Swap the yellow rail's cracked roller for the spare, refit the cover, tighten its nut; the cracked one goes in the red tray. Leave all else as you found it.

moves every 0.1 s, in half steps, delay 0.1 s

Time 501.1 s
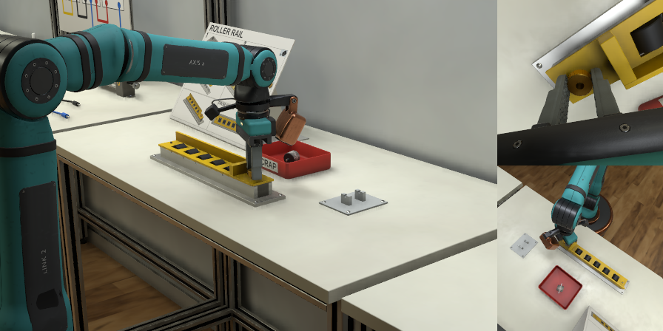C518 R502638663500600499475501597027

R498496498502650500500
R498496499500650500500
R499496498499650498500
R499496498499650498500
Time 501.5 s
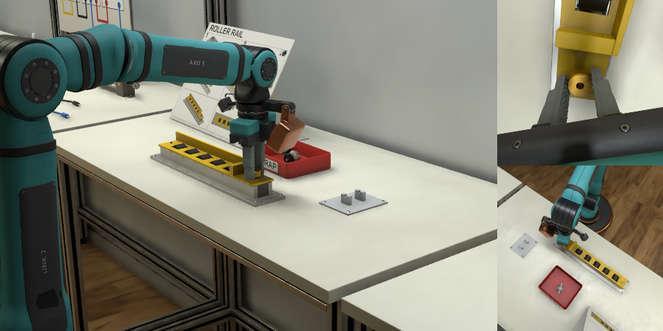C518 R502638664500600500563500578027

R498498499500650500500
R498498499500650500500
R498498499500626500500
R498498498500582500500
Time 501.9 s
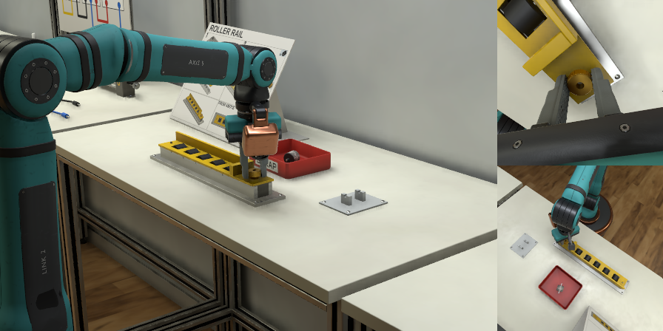C518 R502637663500600500600500506028

hold
hold
R498498499500508500500
hold
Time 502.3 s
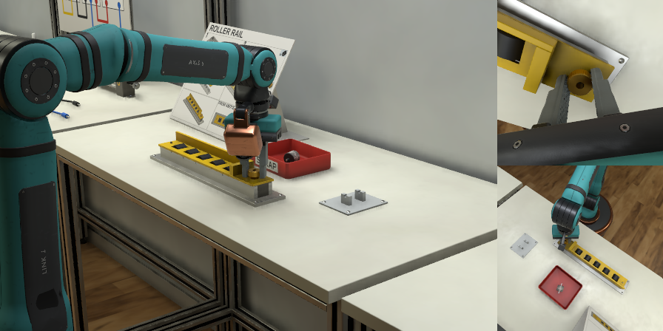C518 R502637663500600500596500473027

hold
hold
R498498499500504500520
hold
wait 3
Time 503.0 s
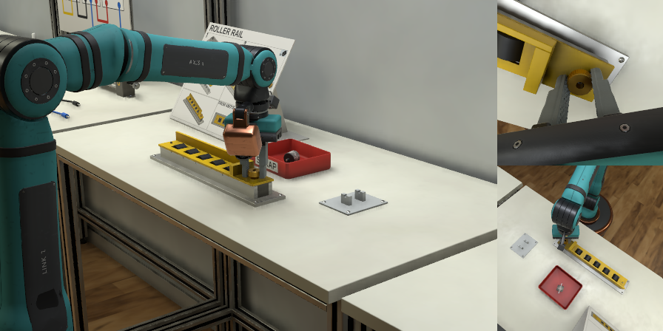C518 R502637663500600500596500472027

hold
hold
hold
R499494498
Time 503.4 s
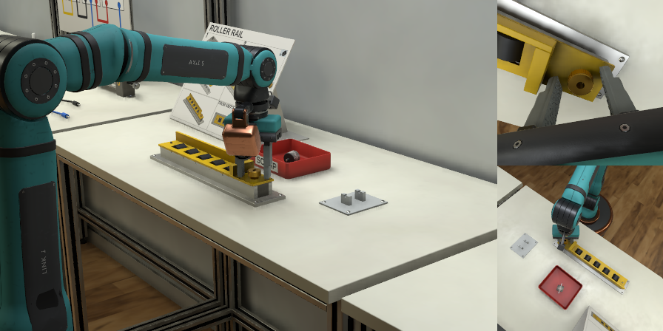C518 R502638663500600500596500470047

R499478498
R497458499500496500500
R492430500496482501500
R487412504492460500500
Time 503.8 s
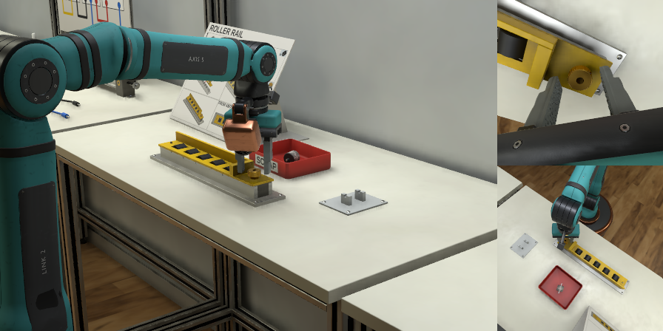C518 R502634663500600500596500471047

R477412508484428501500
R470424511477400499500
R465440514471380495500
R466452515470372491500
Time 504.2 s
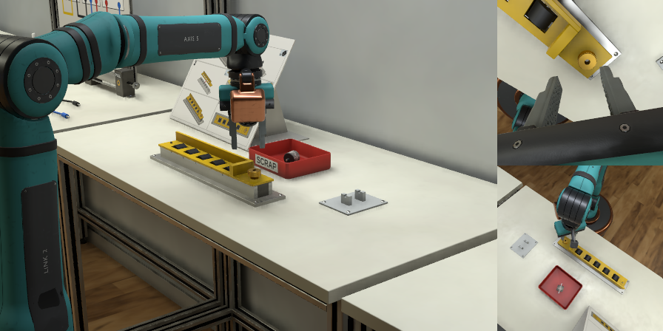C518 R499622665501600493600499503047

R468458518470368486500
R468462519473368480500
R469462523479366477500
R469462526484366473500
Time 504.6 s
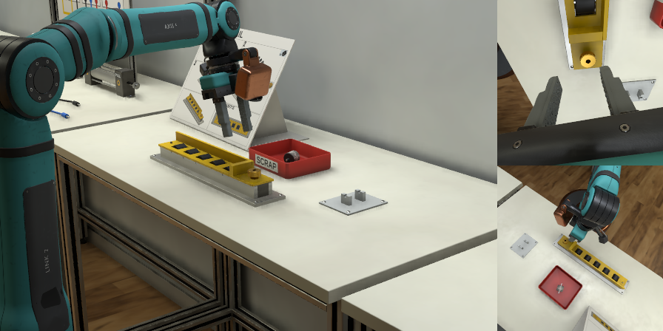C518 R493614668521596483565500576047

R469462529491366470500
R467462533496366467500
R463462536502366467500
R460462538508366470500
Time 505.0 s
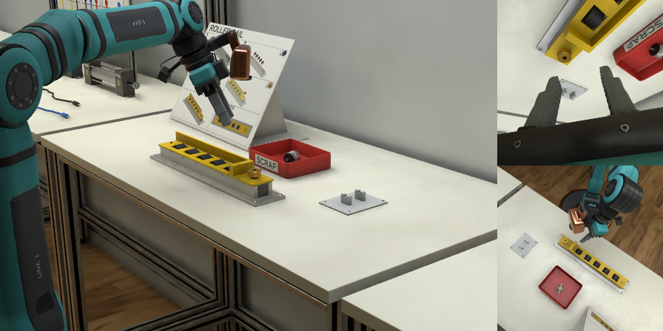C518 R488609673543590502496500600047

R460464537514376474500
R461466533519386477500
R466468529520402481500
R471474523518420486500
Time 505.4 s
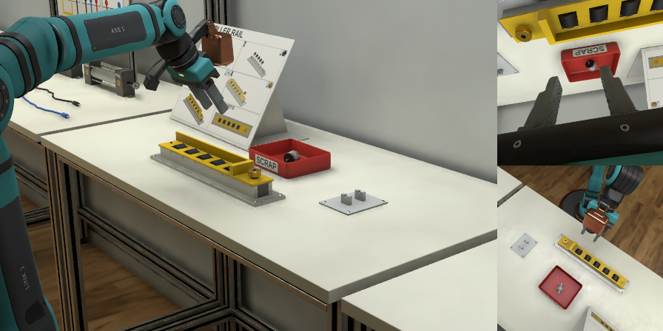C518 R482603679542583537433501574047

R478480515514444492500
hold
hold
R497496499503496501500
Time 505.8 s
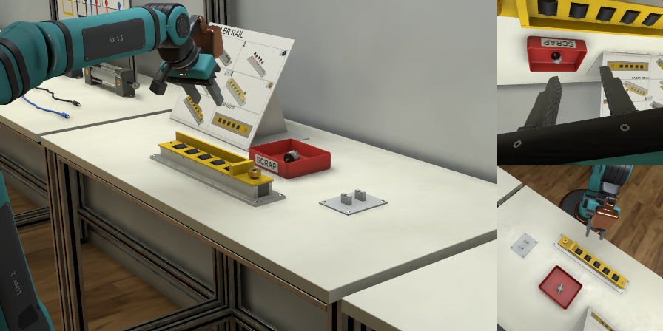C518 R479601682532578554413500550047

hold
hold
R499498498500500500500
hold
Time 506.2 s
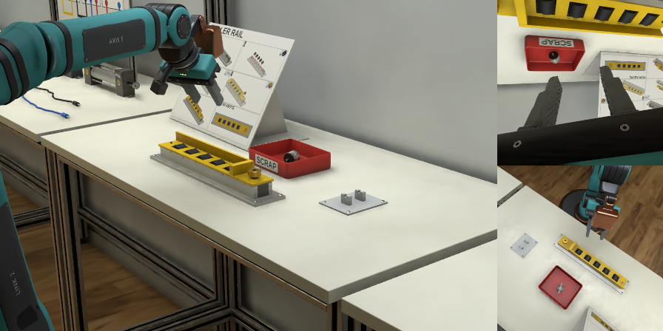C518 R479600682531578555413500549047

hold
hold
hold
hold
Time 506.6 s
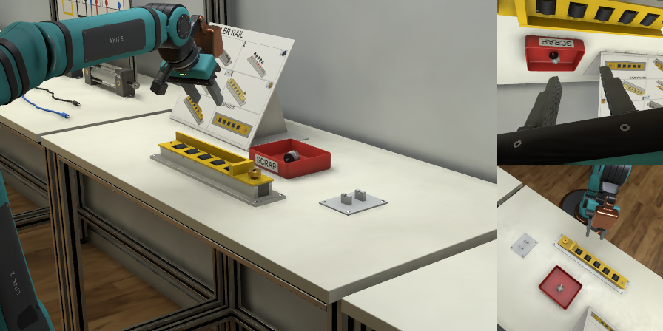C518 R479601682531578555413500549047

hold
hold
hold
hold
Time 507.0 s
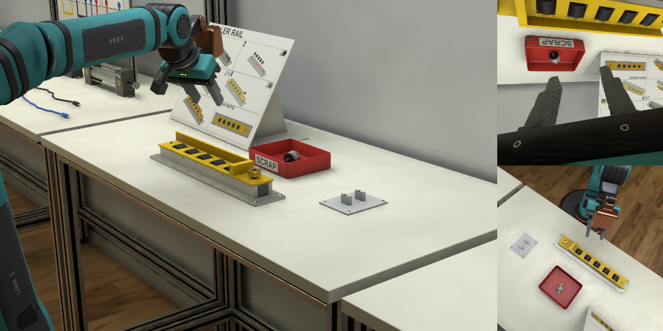C518 R479601682531578555413500549047

done
